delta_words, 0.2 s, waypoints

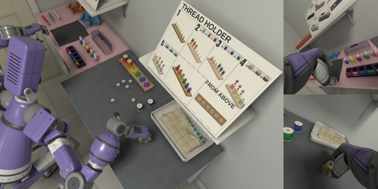R -2 1045 441, 4 100 1, 99 -4 15, 25, tips 15 25 125, 21 66 126, 4 64 126, -13 65 122. L -597 879 1022, 16 94 30, -44 34 -83, 40, tips 15 -19 124, 21 -74 126, 4 -74 125, -13 -74 122. Base. Camera 1081, 0 83 56, 100 0 0

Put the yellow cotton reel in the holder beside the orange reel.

R right 0 close 16t500500499i501500500m500494500r500494500 L left 1 up 1 close 1t500500500i500501500m500501500r500500500 B500500500
